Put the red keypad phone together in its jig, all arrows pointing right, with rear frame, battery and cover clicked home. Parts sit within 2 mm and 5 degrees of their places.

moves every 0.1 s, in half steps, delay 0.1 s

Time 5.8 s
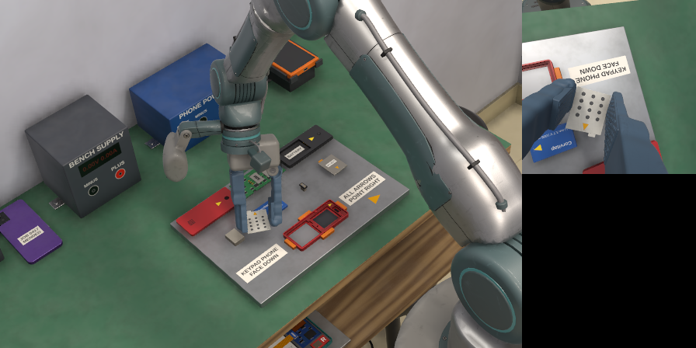C545 R473775491494590457401490494038e512640472

R538498510500562500500
R538496510502562501500
R540498509502560501500
R540500509500560500500
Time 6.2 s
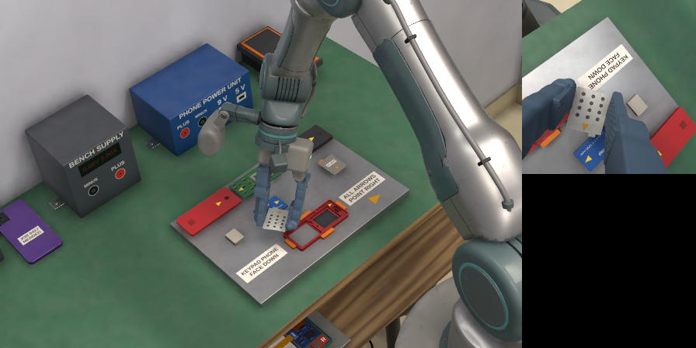C545 R480775494475590464408489537038e522635473

R540506509500560500500
R536514509500552500500
R529524506501538498500
R517524502501522498500
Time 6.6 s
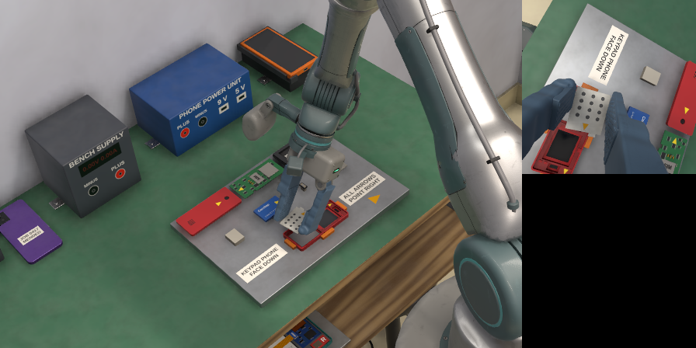C545 R488777496463590476429489570038e529633474

R508514497
R502502496502502501500
hold
R501496498500500500500
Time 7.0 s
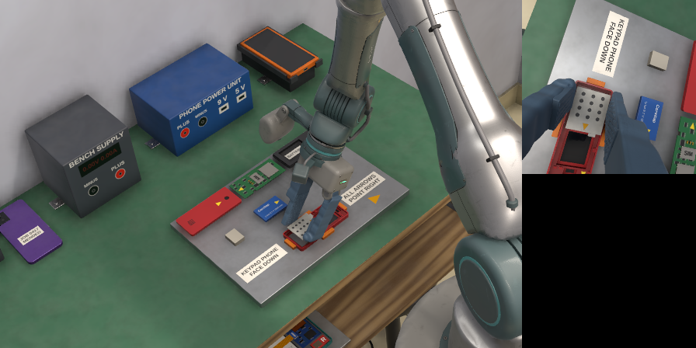C545 R490780496462590480434489574038e529634475

hold
hold
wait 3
R497496496
hold
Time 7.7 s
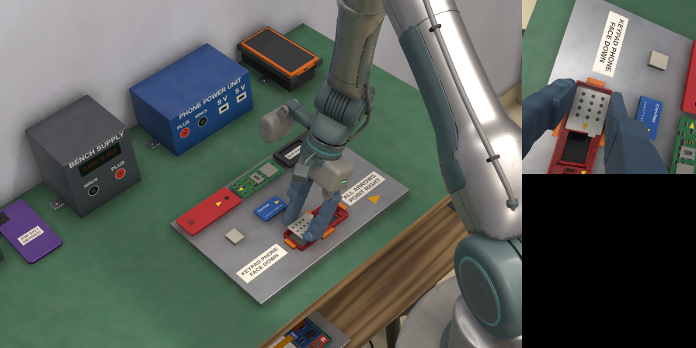C545 R490780496462590479434489574038e529634475

hold
hold
R497504496501502498500
R497510496
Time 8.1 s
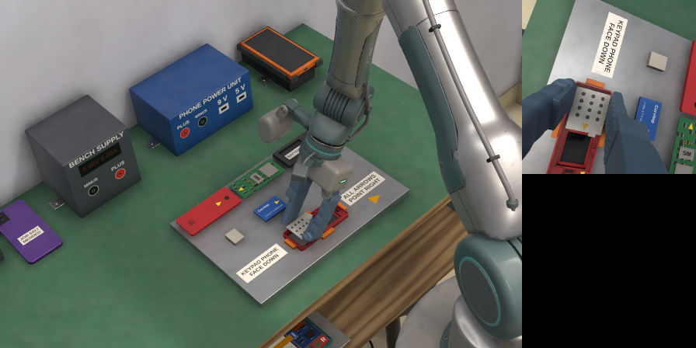C545 R489780496462590479434490575038e529634475

R497512496499502497500
R499508497
hold
hold
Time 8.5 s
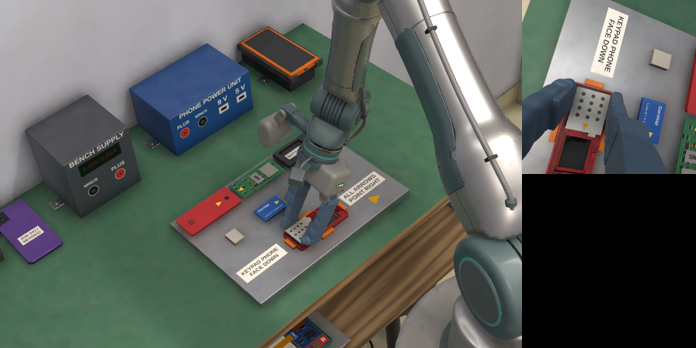C545 R489783496463591479435491575038e528636476

hold
R501498498500500500506
hold
hold
hold
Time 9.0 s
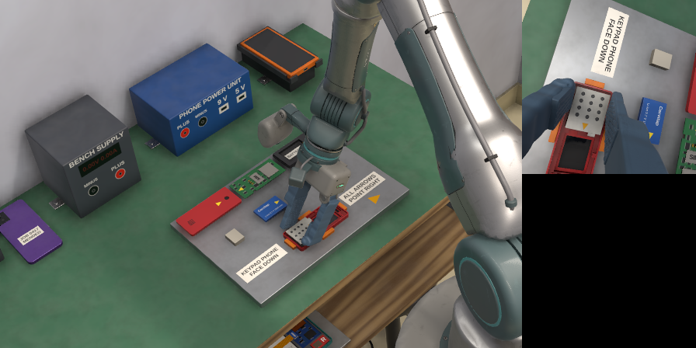C545 R489783496463591479435491575044e528636476

R500490496
R500476496
R499474497
R501482498
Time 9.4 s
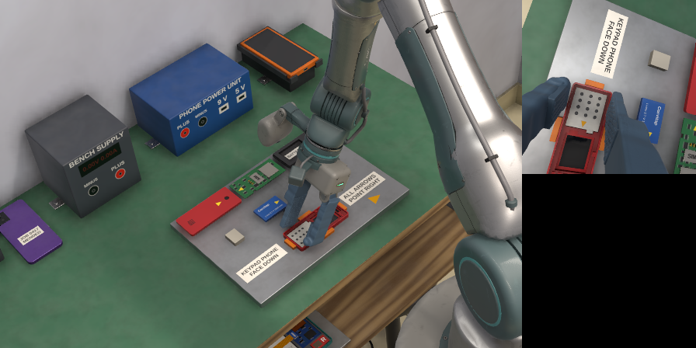C545 R489780496463591479435491575044e528633474

hold
hold
hold
R502486501499504502497
R503476508499508502500
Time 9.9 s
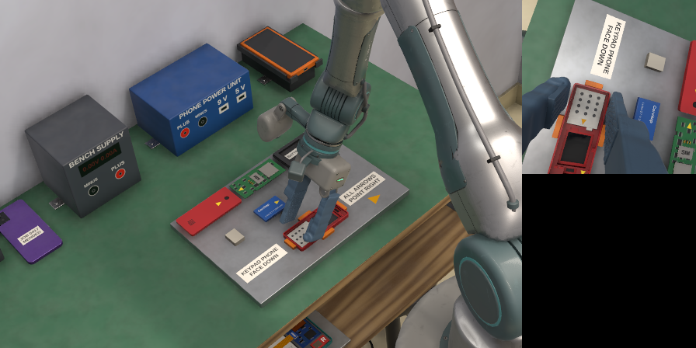C545 R489779496463591479435491575044e529633474

R509472522496522507500
R515478537495534511500
R526486551491548513500
R529490557491554518500
